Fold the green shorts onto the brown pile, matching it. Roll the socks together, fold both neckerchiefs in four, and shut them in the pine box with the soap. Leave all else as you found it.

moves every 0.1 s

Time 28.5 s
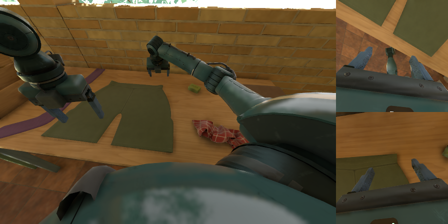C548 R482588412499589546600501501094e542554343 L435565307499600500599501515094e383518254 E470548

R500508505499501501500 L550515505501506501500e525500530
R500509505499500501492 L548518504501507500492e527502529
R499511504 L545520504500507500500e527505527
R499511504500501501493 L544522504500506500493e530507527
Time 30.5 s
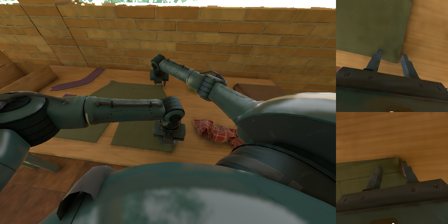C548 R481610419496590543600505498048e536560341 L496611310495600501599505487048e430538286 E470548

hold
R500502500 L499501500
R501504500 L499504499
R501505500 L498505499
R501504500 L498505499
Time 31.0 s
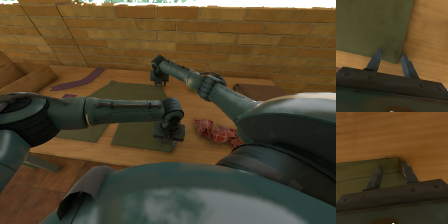C548 R482611419496590543600505498048e536561341 L496612309495600501599505487048e429539286 E470548

R500504500 L499504500
R500504500 L499504500
R500503500 L499503500
hold
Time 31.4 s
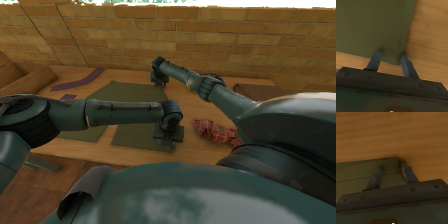C548 R482613419496590543600505498048e536561341 L495614309495600501599505487048e429540286 E470548

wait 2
R500501500 L500501500
R500502500
L500501500
hold
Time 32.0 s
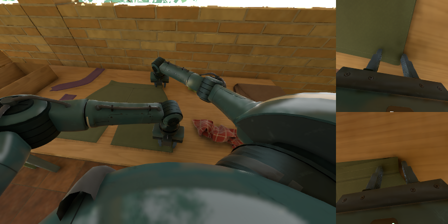C548 R482613419496590543600505498048e536562340 L495614309495600501599505487048e429540286 E470548

hold
R500501500 L500501500
L500502500
R500501500
hold
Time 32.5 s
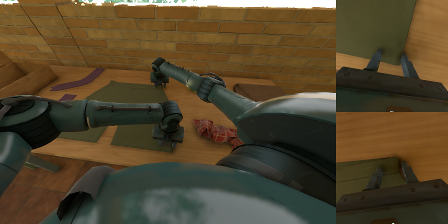C548 R482614419496590543600505498048e536562340 L495615309495600501599505487048e429541286 E470548

hold
R500501500 L500501500
R500502500 L500502500
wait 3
R500501500 L500501500
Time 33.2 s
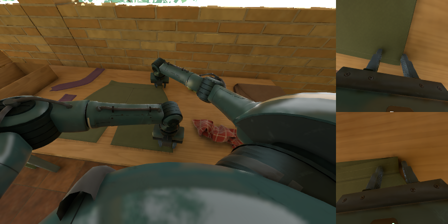C548 R482614419496590543600505498048e536562340 L495615309495600501599505487048e429541286 E470548

R500502500 L500502500
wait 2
R500502500
R500503500
hold
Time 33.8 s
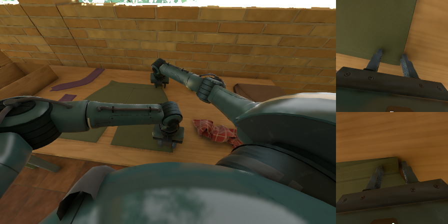C548 R482615419496590544600505498047e536562340 L495616309495600502599505487047e429541286 E470548

hold
R499502500500500500495 L499502500499500500495
R497502500500500500489 L497502500499500500490
R497502500 L496502501
R498502500500500499493 L495501501500500501493
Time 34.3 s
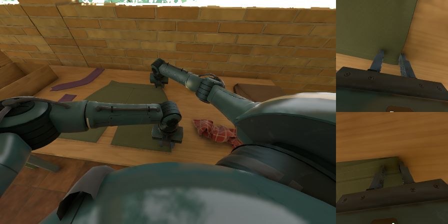C548 R481615419496590544600506498037e535562340 L495616309496600501599504487038e428541286 E470548

R497502500 L495501501
R497502501500500499493 L495501501500500501493
R496502500 L496501501
R498503500500500499494 L496501501500500500494
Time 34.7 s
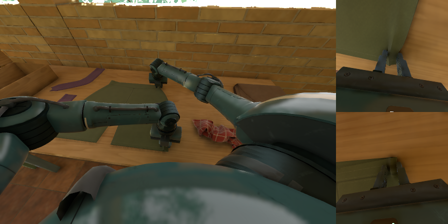C548 R479615419496590544600505499024e533562340 L493616310495600501599505487024e427541286 E470548

R497503500 L496501501
R498503501499501500493 L496501500500500500494
R497503501 L496501500
R497503500500500500494 L496502501500500500493
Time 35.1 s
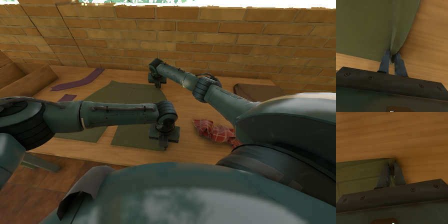C548 R478615419496590544600505498013e531562340 L491616310495600501599505487013e426541285 E470548

R496503500500500499494 L496502501500500500493
R496503500 L497502500500500500495
L498502500
hold
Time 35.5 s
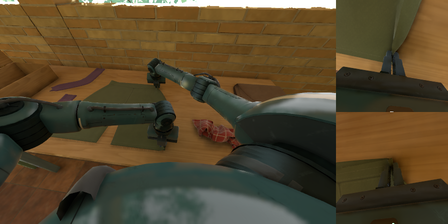C548 R477614419497590544600505498009e529561340 L490615310495600501599505487006e425541285 E470548

hold
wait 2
R498499500 L497497500
R497494500 L495491501
R496490501 L494488501
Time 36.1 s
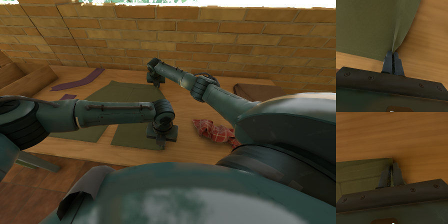C548 R476613419497590544600504498009e529561340 L489614310495600501599505487003e424539285 E470548

R496487501 L495486501
R496487500 L496486500
R497489500 L496488500500500500490
R498494501 L497492500
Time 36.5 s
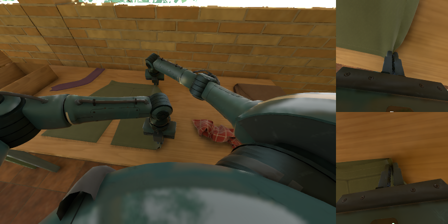C548 R475608419497590544600504498009e528558340 L487608310495600501599505487003e421537284 E470548

L499497500
R500500500
hold
hold
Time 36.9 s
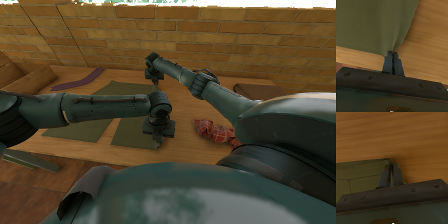C548 R474608419497590544600504498009e528558341 L487607310495600501599505487003e421536284 E470548

hold
R499497501 L498495500
R498494501501500500500 L496489501
R496490501502500499500 L494481501499500499500e492487497
R496488501502501498500 L492475501499500498500
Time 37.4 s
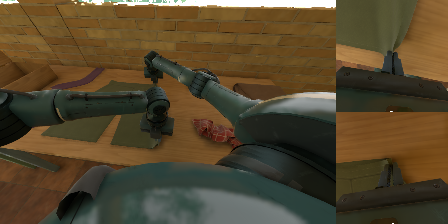C548 R474605419497589545600504498009e528557341 L486603310496600501599505487003e419533283 E470548

R494485501503501498500 L488470502499500498500
R493483501503501498500 L486468502500500498500
R491482501503501498500 L484467503500500498500
R490483502503501498500 L483468503499500498500
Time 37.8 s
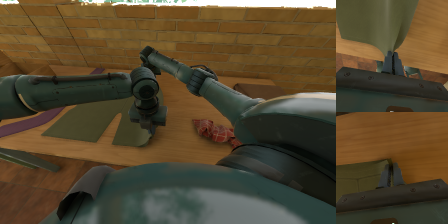C548 R471598420501588548600501496009e524554341 L480589311499600501599501487003e412527280 E470548

R489483502503501499500 L481469503
R489484502503500499500 L480470503
R488483502504500500500 L479470503e486482489
R486484502503500500500 L478471504
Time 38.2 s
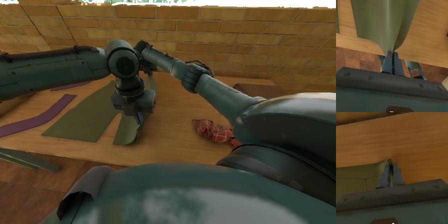C548 R466591420502585552600500496008e520550340 L471576313500600500599500487003e406521276 E470548

R486486502503500500500 L478474504
R487488502503500500500 L480479503
R491491502 L485484503
R493493501501500500500 L490489502
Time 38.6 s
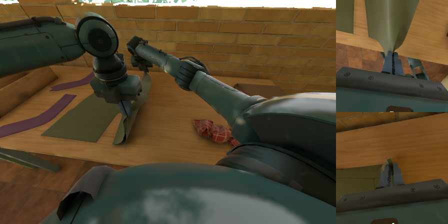C548 R460586421502583555600500496008e514546339 L463567314500600500599500487003e401517272 E470548

R497497501 L494494501
hold
hold
R500500500
